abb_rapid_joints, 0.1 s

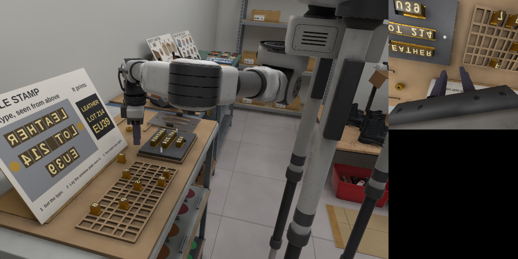R joints -70 100 95 122 84 81 106, 643 64 86, -1 -1 -100, -40 92 -1, 30. Torso joints 676. Base. Camera 264 805 502, 23 -88 -42, -96 -28 6
MoveAbsJ [-69.9,99.7,95.0,122.0,83.6,80.6,105.5], vmax, fine, tool0;
g_MoveTo 30.2;
Set_torso [676.4];
Set_base [0.0,0.0,0.0];

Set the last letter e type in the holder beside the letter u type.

MoveAbsJ [-69.7,98.0,96.4,115.6,85.1,81.3,129.2], vmax, fine, tool0;
